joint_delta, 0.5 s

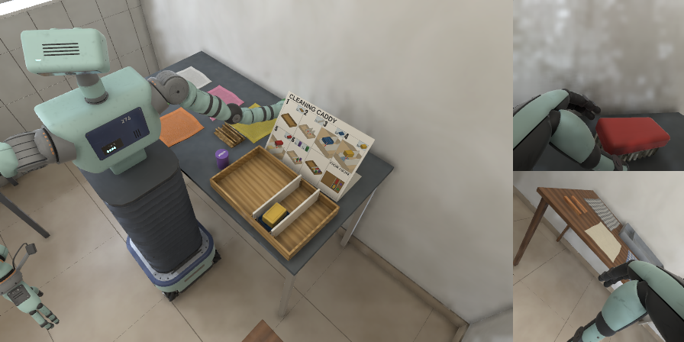R joints -41 94 33 126 81 -53 53, 365 -424 1003, 0 0 -100, 100 0 0, 81, tips 13 -10 103, 18 89 104, 3 90 105. L joints 17 40 80 36 77 -43 1, 342 809 840, 89 -2 -45, -2 -100 0, 72, tips 13 3 104, 18 -81 105, 3 -81 105. Torso joints 288. Base. Camera 908 -165 1858, -45 43 -78, 69 72 0

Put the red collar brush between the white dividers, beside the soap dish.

L534533504414516535423500t500500500i500500500m500500500 B500500500
